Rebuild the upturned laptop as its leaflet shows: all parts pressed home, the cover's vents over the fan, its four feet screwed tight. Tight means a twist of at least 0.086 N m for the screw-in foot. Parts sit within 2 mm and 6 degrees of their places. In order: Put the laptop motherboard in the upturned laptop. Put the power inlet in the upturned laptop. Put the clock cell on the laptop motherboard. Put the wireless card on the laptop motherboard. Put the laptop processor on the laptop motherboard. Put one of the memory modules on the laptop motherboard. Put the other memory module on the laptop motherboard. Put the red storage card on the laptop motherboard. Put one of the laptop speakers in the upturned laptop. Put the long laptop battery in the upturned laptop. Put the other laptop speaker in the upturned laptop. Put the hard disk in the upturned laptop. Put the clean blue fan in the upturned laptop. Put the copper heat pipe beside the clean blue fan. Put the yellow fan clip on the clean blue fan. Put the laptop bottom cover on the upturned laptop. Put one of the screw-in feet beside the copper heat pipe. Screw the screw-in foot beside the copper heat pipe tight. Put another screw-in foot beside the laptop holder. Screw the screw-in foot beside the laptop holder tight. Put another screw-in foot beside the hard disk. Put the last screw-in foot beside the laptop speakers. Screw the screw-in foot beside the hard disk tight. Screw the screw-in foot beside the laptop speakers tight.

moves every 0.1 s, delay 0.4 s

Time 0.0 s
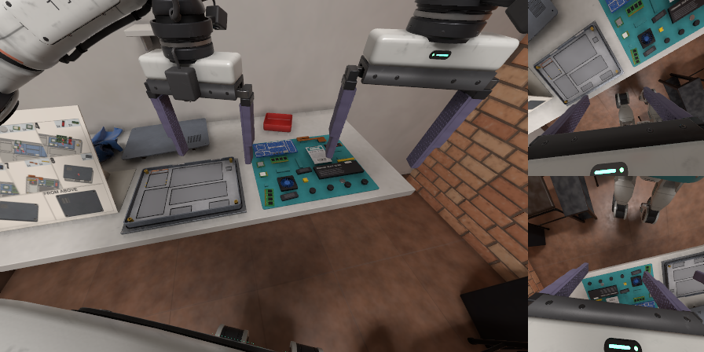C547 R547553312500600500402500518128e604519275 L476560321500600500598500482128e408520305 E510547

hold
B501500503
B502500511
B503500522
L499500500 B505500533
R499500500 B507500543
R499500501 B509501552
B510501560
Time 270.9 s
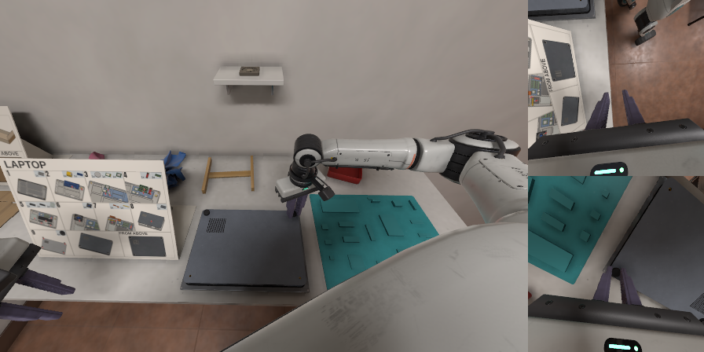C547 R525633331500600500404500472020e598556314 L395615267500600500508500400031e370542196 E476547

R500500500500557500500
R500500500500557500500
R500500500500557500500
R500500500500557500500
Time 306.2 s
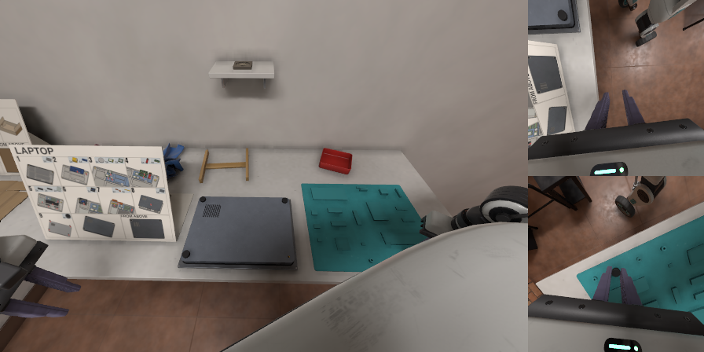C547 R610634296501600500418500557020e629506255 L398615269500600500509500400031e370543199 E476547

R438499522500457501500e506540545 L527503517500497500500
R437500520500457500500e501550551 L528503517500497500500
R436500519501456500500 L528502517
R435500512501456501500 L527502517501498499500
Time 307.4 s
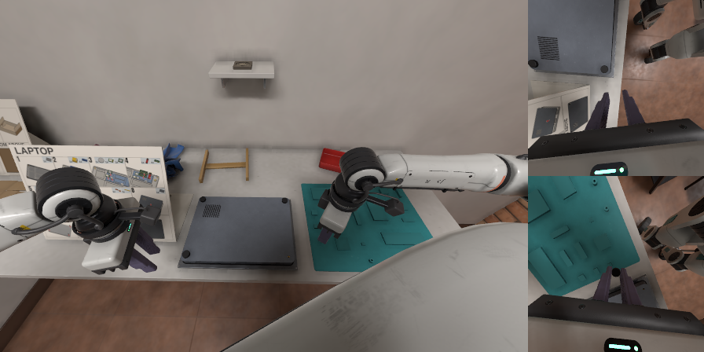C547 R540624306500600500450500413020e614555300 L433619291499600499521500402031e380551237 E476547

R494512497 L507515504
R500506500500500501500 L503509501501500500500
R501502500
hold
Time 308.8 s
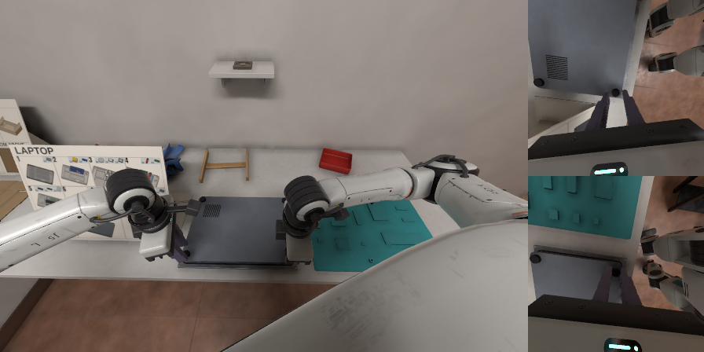C547 R518630297500600500499500400020e592569312 L445628298500600500528500404031e389557248 E476547

L500503500
hold
hold
hold
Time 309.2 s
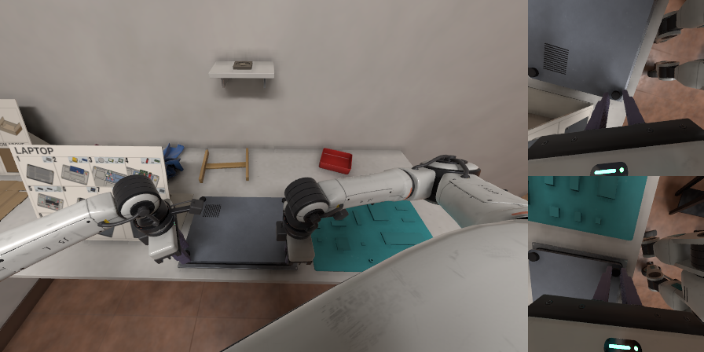C547 R518632297500600500502500400020e592569312 L445632298500600500540500409031e390559248 E476547

R500502500500500500492 L500500501500500500492
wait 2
L500500500
L500500500500500500492
hold
L500500500500500500492
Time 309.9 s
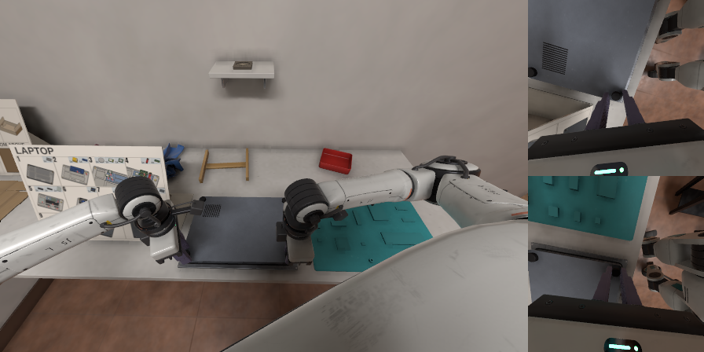C547 R518632297500600500502500400020e592569312 L445632298500600500541500409031e390559248 E476547

hold
R500502500500513500500 L500500500500513500492
R500502500500536500500 L500500500500536500500
R500502501500552500500 L500500500500551500500
R500502501500557500500 L500500500500556500500
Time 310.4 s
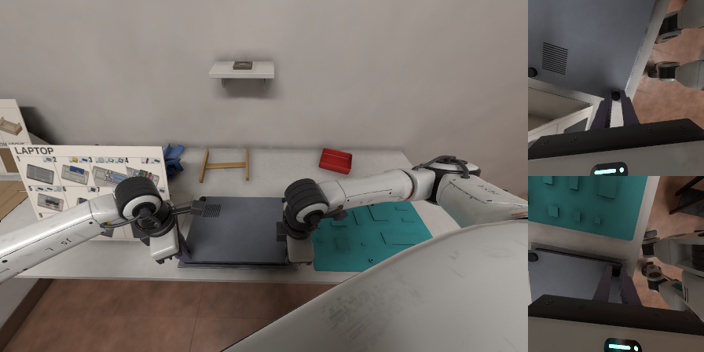C547 R518632297500600500502500400020e592569312 L445632298500600500541500409020e390559248 E476547

R500502501500558500500 L500500500500557500500e498487503
R500502501500558500500 L500500500500557500500
R500502501500558500500 L500500500500557500500
R500502501500558500500e499515489 L500500500500557500500
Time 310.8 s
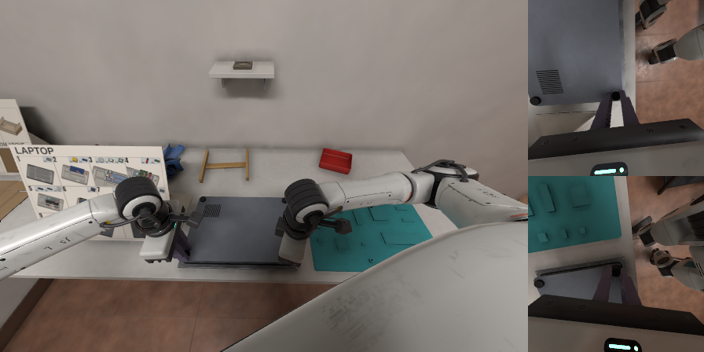C547 R518632297500600500458500409020e592571310 L445632298500600500496500400020e390558248 E476547

R501502501500558500500e500508493 L500500500500557500500
R501502501500558500500 L500500500500557500500
R501502501500558500500e501500500 L500500500500556500500
R501502501500558500500e502497502 L500500500500556500500
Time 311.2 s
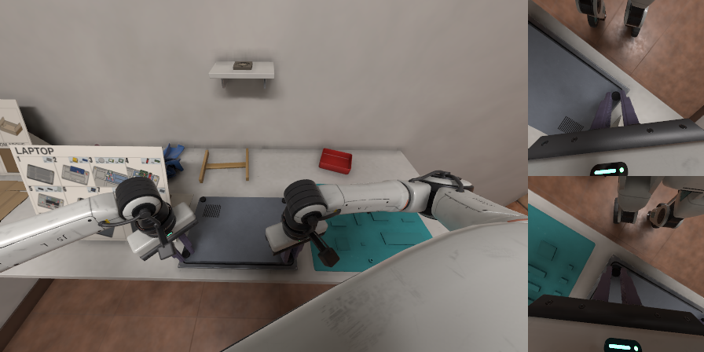C547 R518632297500600500404500473020e591577307 L445633299500600500421500438020e389553250 E476547

R501502501500558500500e502498501 L500500500500557500500
R501502501500558500500e502501498 L500500500500557500500
R502502501500558500500e501501498 L500500500500557500500
R502502501500558500500e501499499 L500500500500557500500
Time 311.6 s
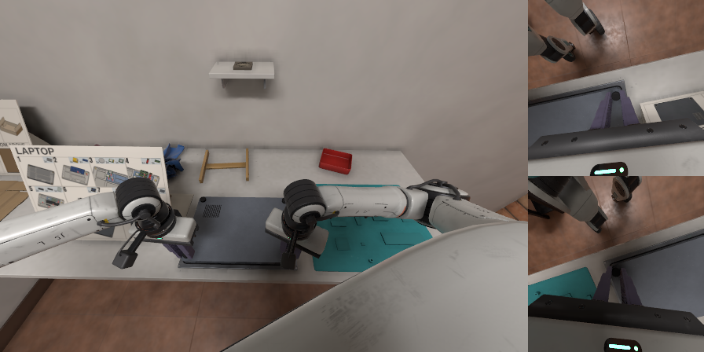C547 R518633297500600500417500556020e591579305 L445633299500600500402500519020e389550251 E476547

R502502500500558500500e501500499 L500500500500557500500
R502502500500558499500e500500500 L500500500500557500500
R502502500500558499500e500502498 L500500500500557500500
R501502500500558500500e501501498 L500500500500557500500
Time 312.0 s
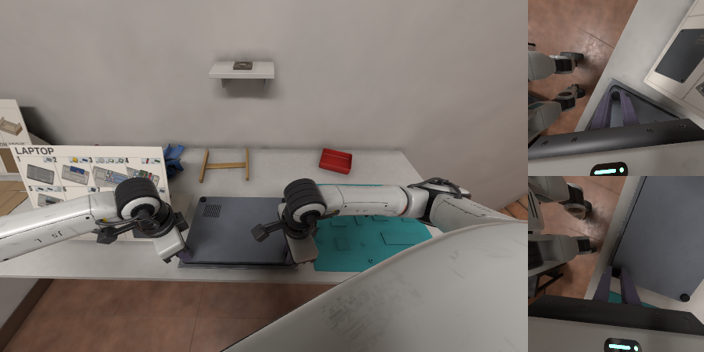C547 R518632297500600500489500599020e591579305 L445633299500600500451500587020e389547251 E476547

R501502500500558500500e500502498 L500500500500557500500
R501502500499557500500e501499500 L500500500500557500500
R501502500499557500500 L500500500500556500500
R501502499500558500500e500501499 L500500500500556500500
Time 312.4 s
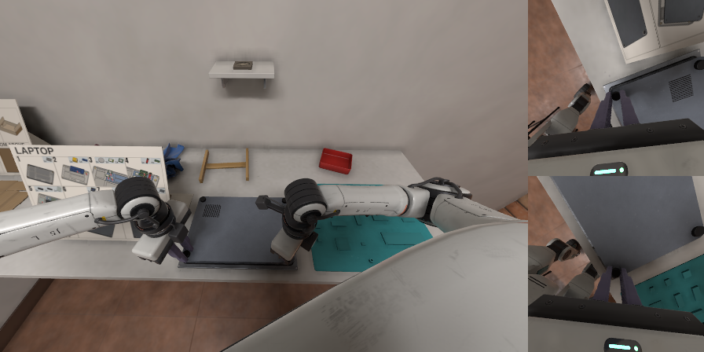C547 R518632297500600500569500572020e592579305 L445633298501600500534500594020e389545252 E476547

R501502500500558500500 L500500500500557500500
R500502500499558500500e499508493 L500500500500557500500
R500501500500550500500 L500500500500549500500
R500501500500536500500 L500500500500536500500
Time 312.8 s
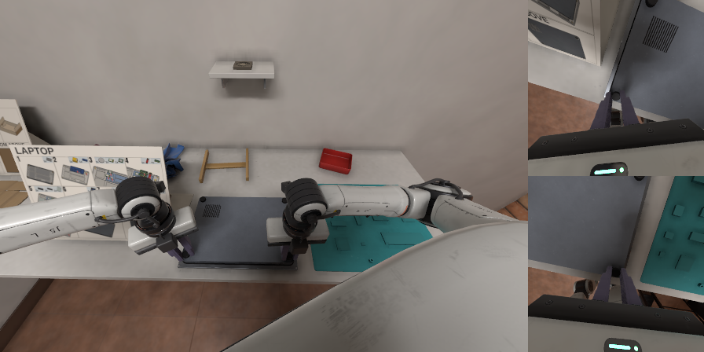C547 R518632297499600500600501495020e592580304 L445633298500600500594500535020e390543253 E476547

R500501500500522500500 L500500500500521500500
R500501500500510500500 L500500500500508500500
L500500500500502500500
hold
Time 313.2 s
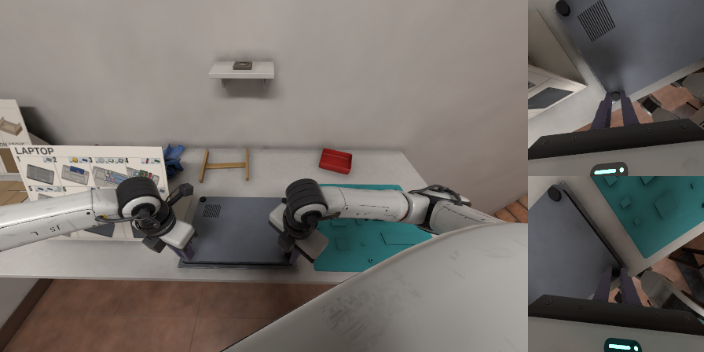C547 R518633297499600500564501423020e591583302 L445633298500600500590500456020e390541254 E476547

hold
R500501500500500500514 L500500500500500500515
R500501500500500500505 L500500500500500500506
hold
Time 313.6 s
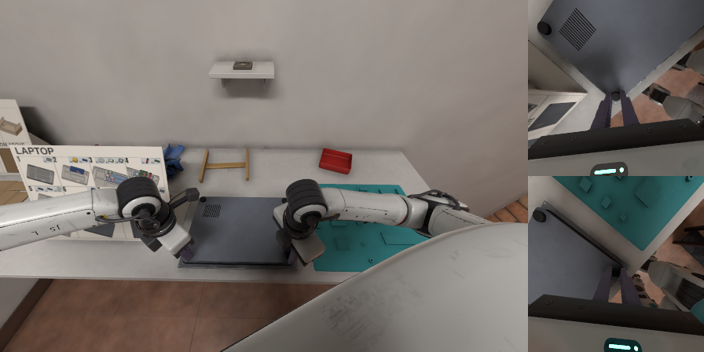C547 R518633297499600500548501412020e591584301 L445633298500600500580500440020e390541254 E476547

hold
hold
hold
hold
hold
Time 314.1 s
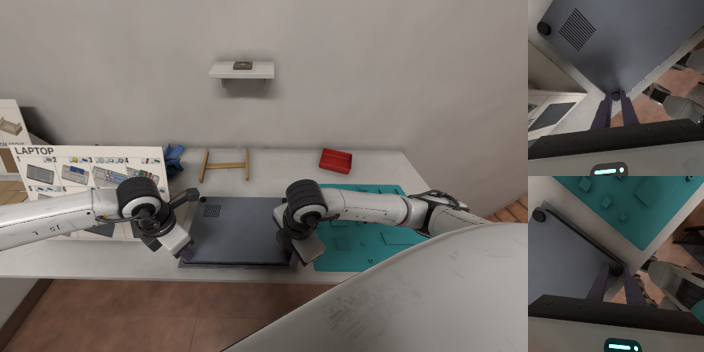C547 R518633297499600500548501412033e591584301 L445633298500600500579500439028e390541254 E476547

R500500500500488500500 L500500500500487500500
R500500500500465500500 L500500500500464500500
R500500500500449500500 L500500500500449500500
R500500500500445500500 L500501500500444500500e499501499
R500500500500445500500 L500500500500444500500
